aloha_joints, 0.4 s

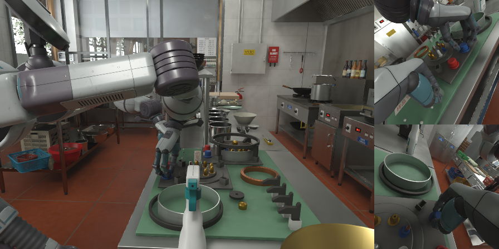R joints 135 -1 -114 94 -57 96 33, 541 123 55, 0 0 -100, -60 -80 0, 20, tips 21 36 153, 30 76 154, 5 78 154. L joints 118 90 -102 131 73 -39 9, 551 332 44, 4 -3 -100, -80 60 -5, 6, tips 21 -39 153, 24 -77 155, 9 -55 91. Torso joints 364. Camera 530 -848 466, 8 97 -22, 100 -9 1
[2.066, 1.566, -1.779, 2.290, 1.281, -0.679, 0.162, 0.05, 0.021, -0.039, 0.153, 0.024, -0.077, 0.155, 0.009, -0.055, 0.091, 2.351, -0.012, -1.998, 1.640, -0.992, 1.679, 0.573, 0.17, 0.021, 0.036, 0.153, 0.030, 0.076, 0.154, 0.005, 0.078, 0.154, 0.364]

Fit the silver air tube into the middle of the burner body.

[2.065, 1.567, -1.778, 2.295, 1.277, -0.681, 0.166, 0.00, 0.023, -0.053, 0.149, 0.025, -0.065, 0.151, 0.009, -0.054, 0.085, 2.387, 0.007, -1.994, 1.661, -0.997, 1.711, 0.510, 0.20, 0.020, 0.034, 0.153, 0.029, 0.078, 0.154, 0.005, 0.080, 0.154, 0.365]
